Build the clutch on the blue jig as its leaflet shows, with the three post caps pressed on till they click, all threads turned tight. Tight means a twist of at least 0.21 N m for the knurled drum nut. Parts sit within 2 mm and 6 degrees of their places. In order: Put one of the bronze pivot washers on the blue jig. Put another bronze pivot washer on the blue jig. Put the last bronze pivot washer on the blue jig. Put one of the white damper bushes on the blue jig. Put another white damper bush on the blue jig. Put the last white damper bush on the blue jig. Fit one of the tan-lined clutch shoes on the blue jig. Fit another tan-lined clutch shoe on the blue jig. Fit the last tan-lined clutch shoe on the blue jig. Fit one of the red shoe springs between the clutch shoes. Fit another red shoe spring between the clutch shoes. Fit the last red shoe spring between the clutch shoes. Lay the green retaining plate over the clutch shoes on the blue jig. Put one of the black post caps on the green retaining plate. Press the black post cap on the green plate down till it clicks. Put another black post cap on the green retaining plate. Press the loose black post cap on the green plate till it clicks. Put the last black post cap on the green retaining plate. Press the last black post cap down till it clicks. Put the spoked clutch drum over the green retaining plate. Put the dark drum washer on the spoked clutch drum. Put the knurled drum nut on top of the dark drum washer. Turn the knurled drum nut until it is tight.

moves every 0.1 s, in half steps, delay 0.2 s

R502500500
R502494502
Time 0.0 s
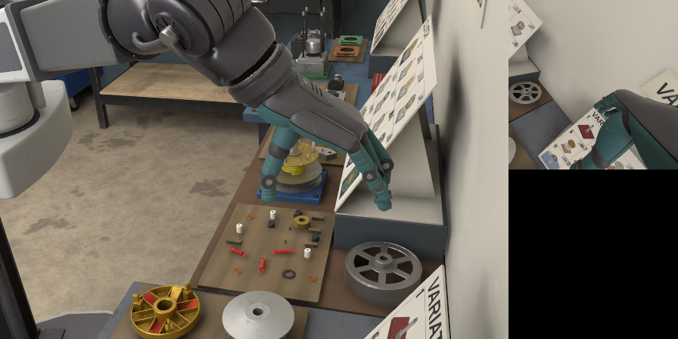C530 R520578372499600500600501501093t515490622i521603619m504605623r487605619l472601598e476533385

R502480502e500480500
R502464502e500464500
R502454500e500454500
R502456500e502456500
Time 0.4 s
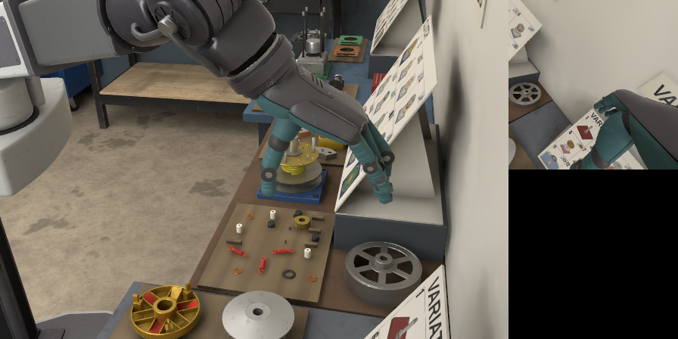C530 R520574372499600500600501501093t515490622i521603619m504605623r487605619l472601598e476531385

R502458502e500458500
R502464502e500462500
R502478500e500476500
hold
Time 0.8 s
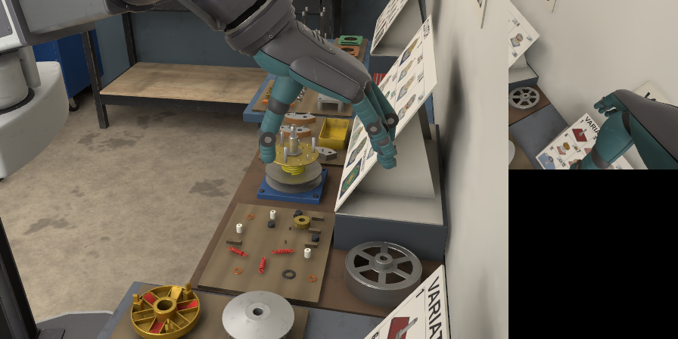C530 R520565372499600500600501501093t515490622i521603619m504605623r487605619l472601598e476521385

hold
hold
hold
hold
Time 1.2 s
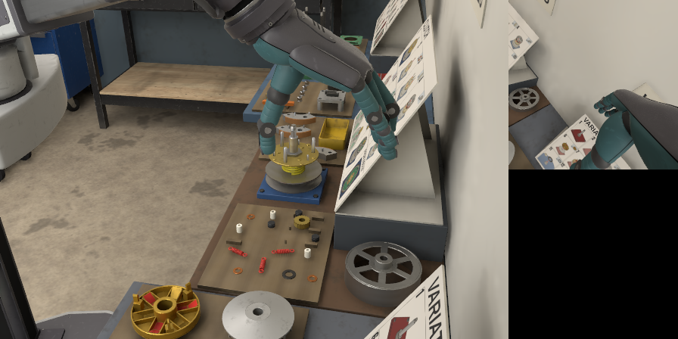C530 R520563371499600500600501501093t515490622i521603619m504605623r487605619l472601598e476518385

B499502500
B495509500
R500498504 B488520500
B482529499
B478536499
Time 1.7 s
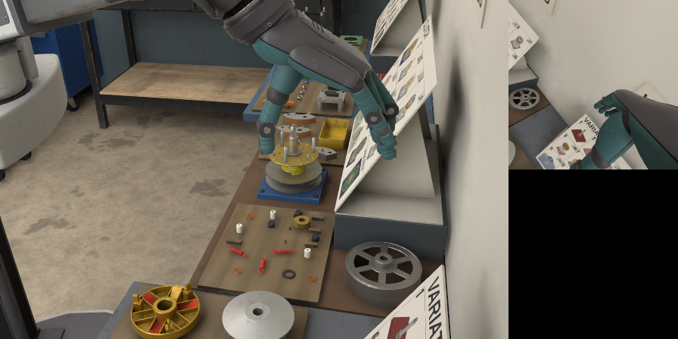C530 R520563372499600501600501501093t515490622i521603619m504605623r487605619l472601598e475518386

B476541499
B475542499
B476540500
B479535500
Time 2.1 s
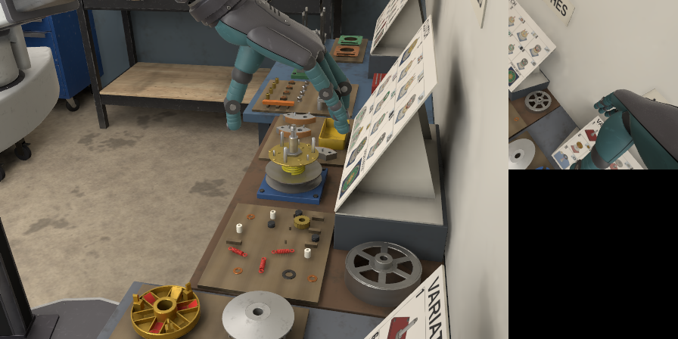C530 R509563388499600501600501501093t515490622i521603619m504605623r487605619l472601598e465518402

B484528499
B489518499
B495508500
hold
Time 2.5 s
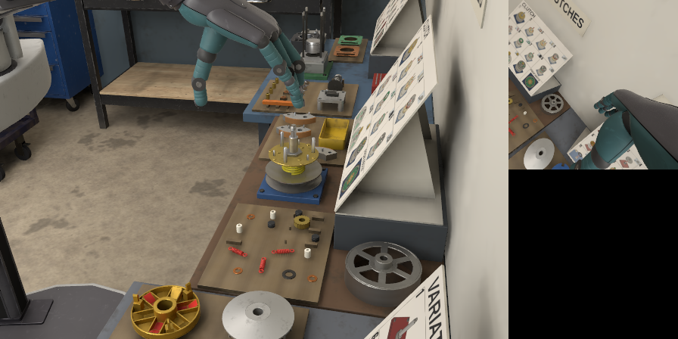C530 R500562404499600500600501501093t515490622i521603619m504605623r487605619l472601598e456518417

hold
hold
hold
hold
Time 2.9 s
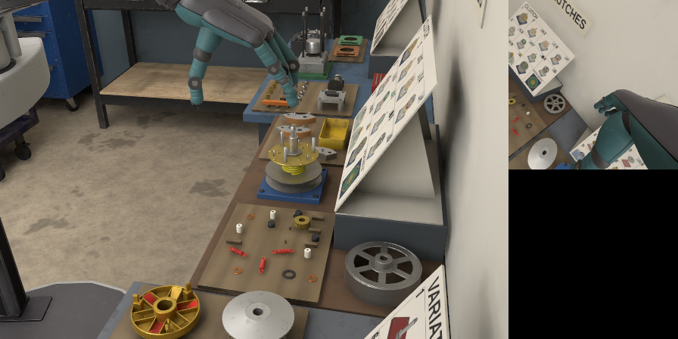C530 R499563405499600501600501501093t515490622i521603619m504605623r487605619l472601598e455518418

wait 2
Rm500499500
Ri498500500m500488501r500493502l500499501
Ri496500500m500458493r500469502l501484506
Ri495500500m501444481r502439484l505455503
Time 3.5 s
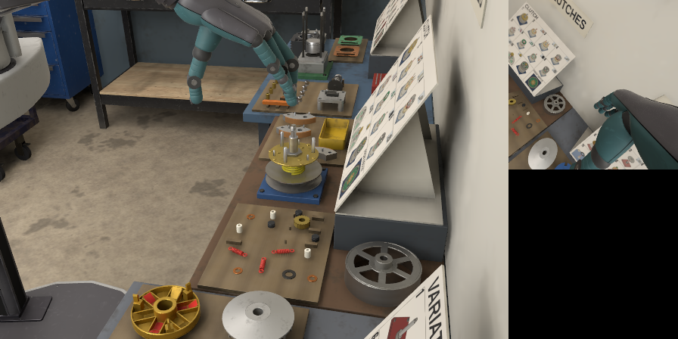C530 R499563405499600500600501501093t515490622i521603619m504605623r487605619l472601598e455518419

Rm502448469r503436461l508439485
Rr501456457l508450470
Ri499500500m501488485r500485473l505473472
Rm501495492r501498490l503491483
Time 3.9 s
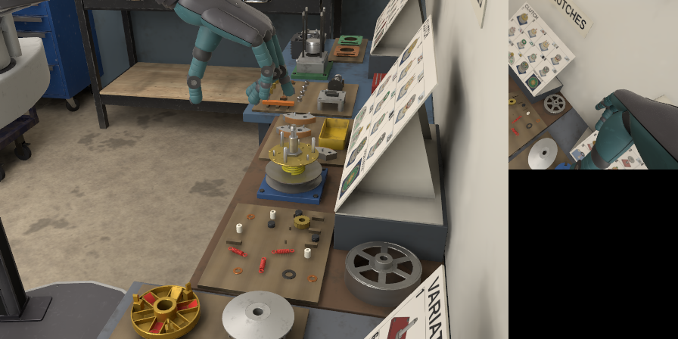C530 R499563405499600500600501501072t515490622i517603619m505550607r490548608l476560603e455518419

Rm500497493r501499496l502497492
R501508506t500504500i500497501l503498494
R500520514t500507500i500494502m500499497r501499498
R499538526500502500500t500510500i500491503
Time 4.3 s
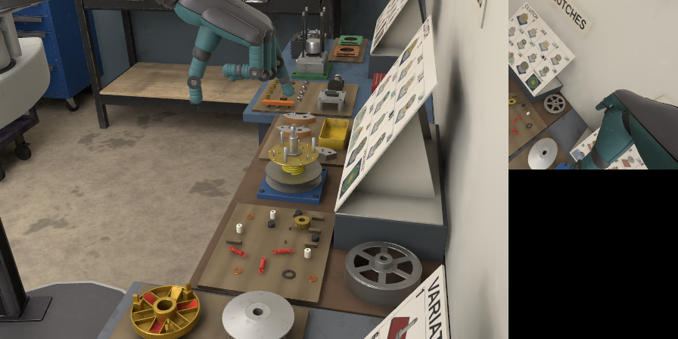C530 R499563405499600500600501501065t515490622i516603619m506538591r490533580l480533575e455518419

R497556539500504500500t500511500i500490503
R494574551500506500500t500510497i499490498
R495586559500508500500t500511489i499489491
R494592563500508500500t500510487i500489486
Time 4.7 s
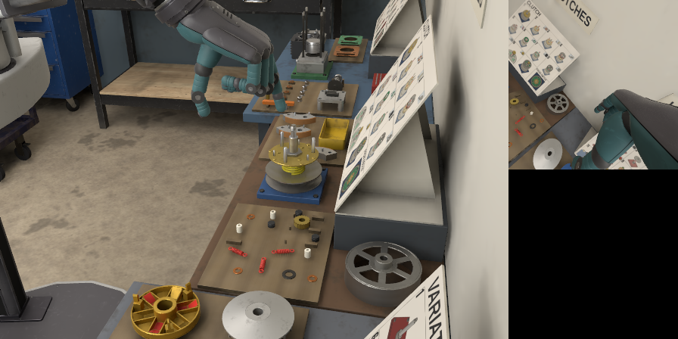C530 R498571410499600501600501499051t515500622i516595621m506536587r492531578l482532570e453525424

R492594563500508500500t501509488i502490486
R494594565500508498500t501509492i502490491
R494594565500508498500t501510495i501490496
R494590563500508500500t501510496i501491498
